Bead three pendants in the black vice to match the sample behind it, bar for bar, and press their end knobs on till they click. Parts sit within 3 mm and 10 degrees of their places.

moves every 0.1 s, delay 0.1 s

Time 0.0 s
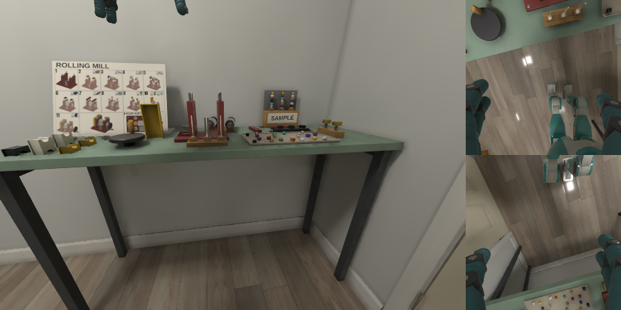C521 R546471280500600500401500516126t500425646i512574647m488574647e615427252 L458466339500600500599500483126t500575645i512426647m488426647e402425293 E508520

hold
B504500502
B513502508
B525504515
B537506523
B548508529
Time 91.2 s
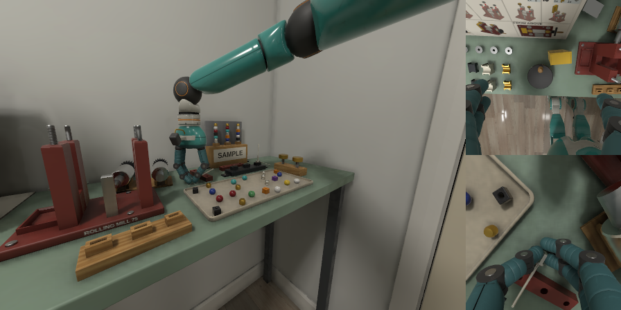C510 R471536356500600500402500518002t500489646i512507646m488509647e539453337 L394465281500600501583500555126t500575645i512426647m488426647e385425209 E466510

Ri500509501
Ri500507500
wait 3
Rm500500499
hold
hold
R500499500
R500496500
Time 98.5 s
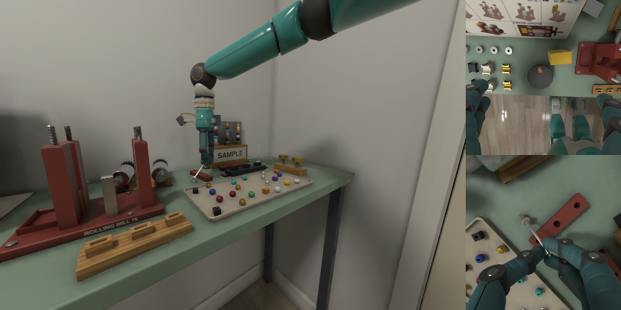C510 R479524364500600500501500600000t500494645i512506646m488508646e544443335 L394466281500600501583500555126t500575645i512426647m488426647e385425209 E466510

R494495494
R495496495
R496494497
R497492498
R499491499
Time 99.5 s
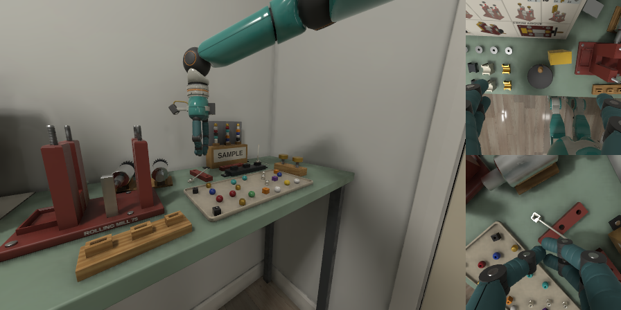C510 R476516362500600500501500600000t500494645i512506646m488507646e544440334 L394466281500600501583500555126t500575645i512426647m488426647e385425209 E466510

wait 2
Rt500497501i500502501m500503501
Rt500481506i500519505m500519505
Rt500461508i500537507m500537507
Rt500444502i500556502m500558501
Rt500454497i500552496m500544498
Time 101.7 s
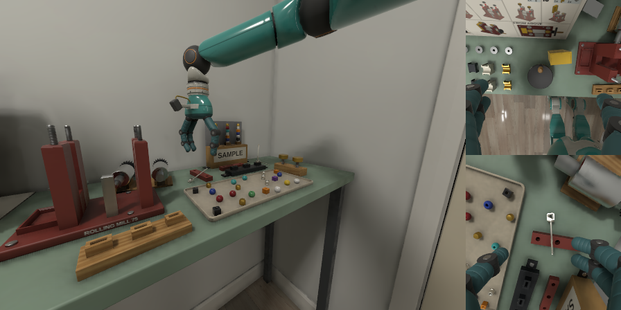C510 R476516362500600500411500546069t500450645i512537638m488537638e545444335 L394465281500600501583500555126t500575645i512426647m488426647e385425209 E466510

R499500500500460500500t500510494i500489493m500489493
R500500500500460500500t500509491i500489498m500490498e501503501
R500501500500460500500t500513487i500488500m500487500
R500500500500460500500t500511490i500489500m500488500
R500500500500461500500t500509493i500494499m500494499e501504501
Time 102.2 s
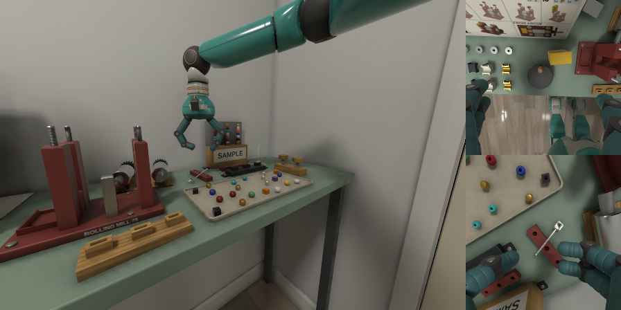C510 R476516362501600500406500466031t500470631i512518631m488518631e546447336 L394466281500600501583500555126t500575645i512426647m488426647e385425209 E466510

R500500500500461501500t500506497i500496499m500496499
R500500500500460500500t500505500e500503501
R500500500500460500500t500507500i500498500
R500500500500460500500t500507500
R500501500500460500500t500506500e501501500
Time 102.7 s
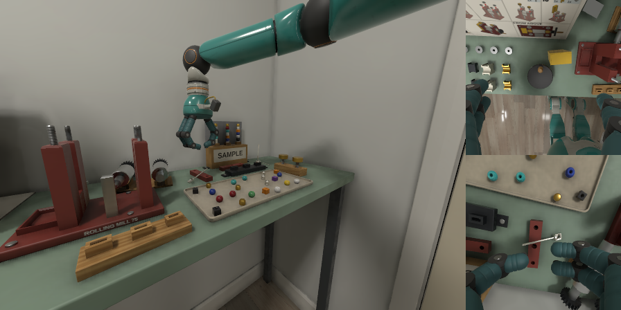C510 R476516362500600500448500414021t500478629i512516630m488516630e547449336 L394466281500600501583500555126t500575645i512426647m488426647e385425209 E466510

R500500500500461500500t500505500
R500499500500464500500t500502499i500498499m500498499
R500500500500468500500t500506497i500494498m500494498
R500501501500475499500t500502499i500499499m500499499
R500504502501483498500t500501501i500502501m500502501
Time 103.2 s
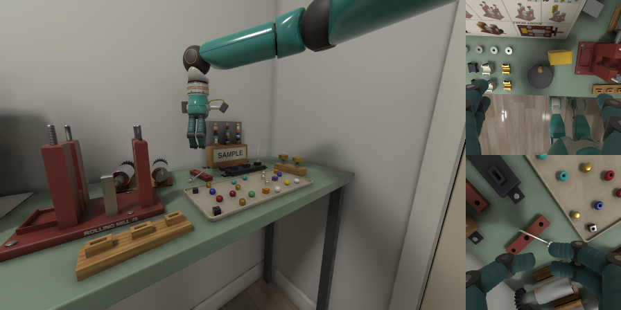C510 R476517362501600500511500401011t500485628i512512629m488513629e546450337 L394465281500600501583500555126t500575645i512426647m488426647e385425209 E466510

R499507503502485496500e492499499
R499509503503484495500m500502501
R499509504503483495500
R499509504503482495500
R499509504503482495500
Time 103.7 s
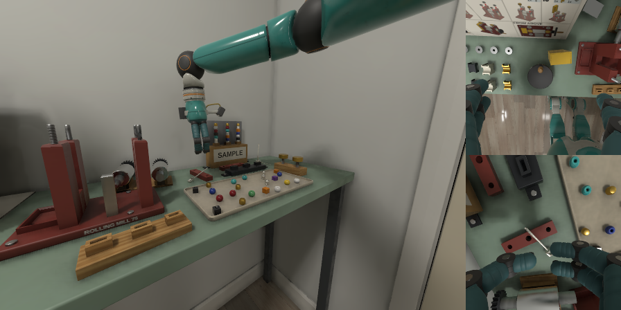C510 R476521364508599506539503408014t500484629i512515631m488515630e542451337 L394465281500600501583500555126t500575645i512426647m488426647e385425209 E466510

R500510504503483495500
R500510504504483494500
R499509504504482494500
R499509504503482495500
R500509504503482495500e495500499
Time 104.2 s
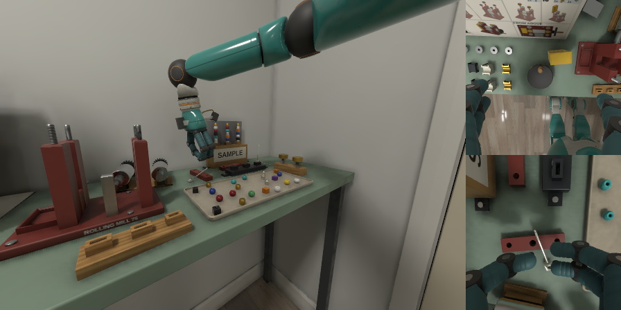C510 R476526366515597516568502426014t500484629i512515631m488515630e538453337 L394465281500600501583500555126t500575645i512426647m488426647e385425209 E466510

R500509503503484495500
R499507502503486496500
R500506502502490497500
hold
hold
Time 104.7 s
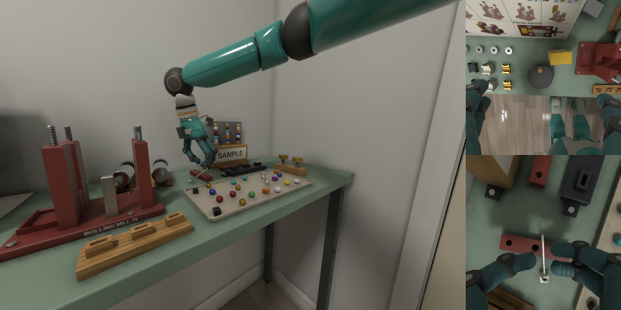C510 R476529368517596524582500443014t500484629i512515631m488515630e537454337 L394466281500600501583500555126t500575645i512426647m488426647e385425209 E466510

hold
R500505501
R501510501500501501500
R501512502
R501510502500501500500
R501509502
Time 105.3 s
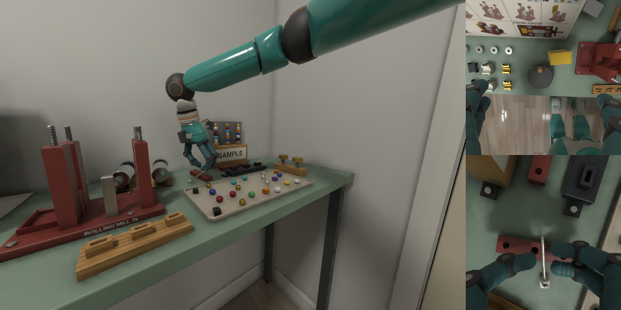C510 R476534368517596524581500442014t500484629i512515631m488515630e536456337 L394466281500600501583500555126t500575645i512426647m488426647e385425209 E466510

R501507502
R501505501
hold
R500501500
hold
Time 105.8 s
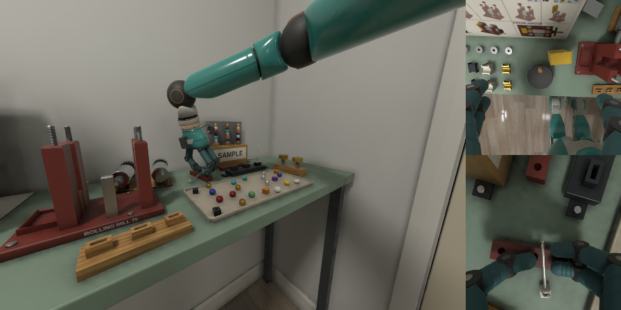C510 R476536369517596524581500442014t500484629i512515631m488515630e536458337 L394466281500600501583500555126t500575645i512426647m488426647e385425209 E466510

hold
hold
R500501500
R500502500
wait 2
Rt500505500i500496500m500496501
Ri500495500
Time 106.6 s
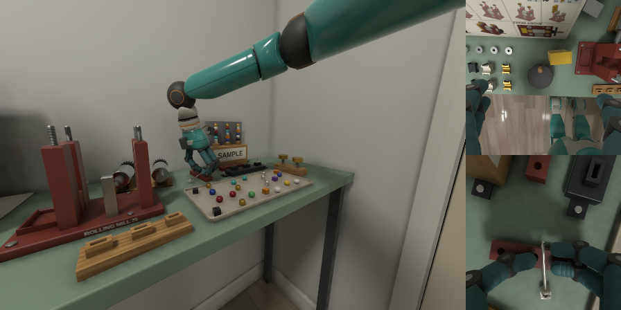C510 R476537369517596524581500442011t500486629i512514631m488513630e536458337 L394466281500600501583500555126t500575645i512426647m488426647e385425209 E466510

Rt500505500i500495500m500496501
Rt500504500i500495500m500495500
Rt500503500i500495500m500495500
Rt500503500i500495500m500495500
Rt500504500i500495500m500495500
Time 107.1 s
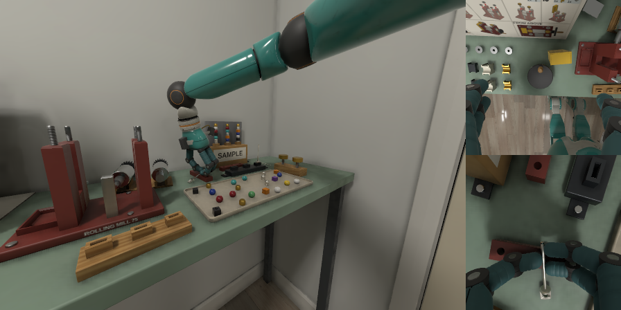C510 R476537369517596524581500442000t500491630i512507631m488507630e536458337 L394466281500600501583500555126t500575645i512426647m488426647e385425209 E466510

Rt500500499i500499499m500501500
Rt500501498i500499498m500500499
hold
Rt500502499i500498499m500498499
Rm500498500
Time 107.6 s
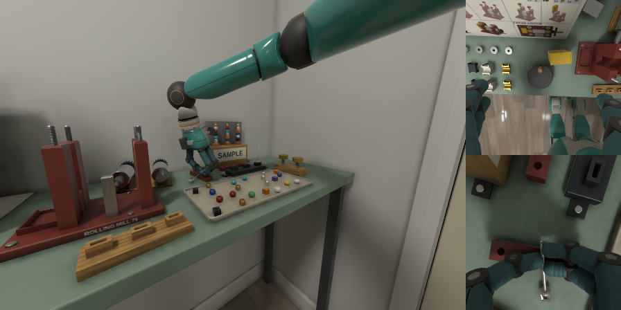C510 R476537369517596524581500442000t500491629i512506630m488507630e536458337 L394466281500600501583500555126t500575645i512426647m488426647e385425209 E466510

hold
Rm500499500
R500499500
R500497500
R500495500
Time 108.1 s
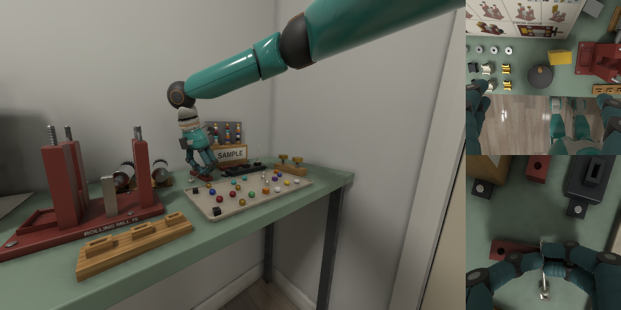C510 R476536369517596524581500442000t500491629i512506630m488506630e536458337 L394466281500600501583500555126t500575645i512426647m488426647e385425209 E466510

R500493500
R500492500
R500491500
R500494500
hold
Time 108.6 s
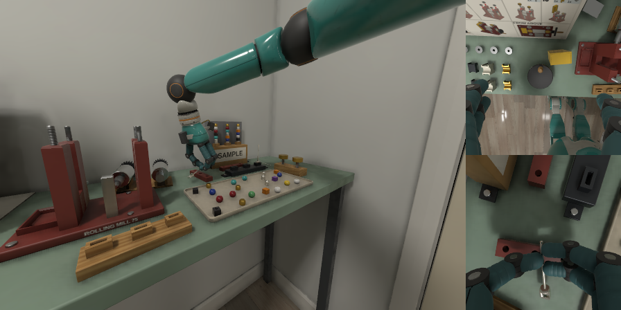C510 R476532369517596524581500442000t500491629i512506630m488506630e537456337 L394466281500600501583500555126t500575645i512426647m488426647e385425209 E466510

hold
R501494500503497501500
R502487499506494501500e509487499 Le500501500
R503485498508492502500
R503486498510490502500
